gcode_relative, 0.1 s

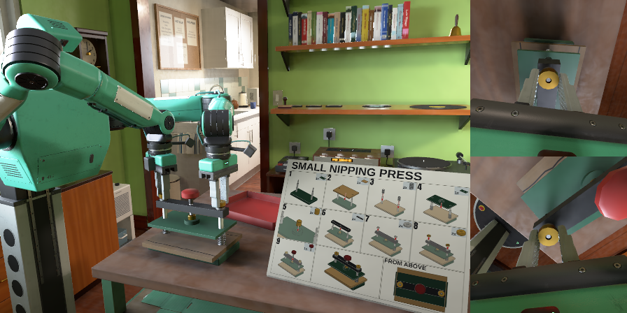R 461 53 156, 0 0 -100, 91 -42 0, 27. L 651 59 159, 0 0 -100, -8 -100 0, 29. Base. Camera 1169 -757 483, -49 85 -21, 87 49 -3

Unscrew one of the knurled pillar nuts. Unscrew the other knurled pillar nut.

T1 G91 G1 X0.3 Y-0.3 Z0.1 A-0.2 B0.0 C12.8 S24.0
T2 G91 G1 X0.2 Y0.0 Z0.3 A0.2 B-0.1 C12.7 S23.0
